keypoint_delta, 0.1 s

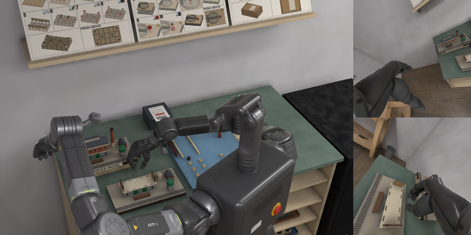R -141 1326 1423, -10 99 3, -99 -9 -7, 14, tips 15 32 125, 23 61 125, 7 61 125, -10 40 66, -21 39 59. L -335 953 1035, 1 100 0, 71 0 -71, 96, tips 15 12 123, 21 -106 124, 4 -106 125, -13 -107 122, -28 -104 102. Base. Camera 1454, 1 60 80, 100 -1 0

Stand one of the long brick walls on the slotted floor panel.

R554501539508500494500500515t500500500i500500500m500500500r500500500l500500500 L500500500500500500500500500
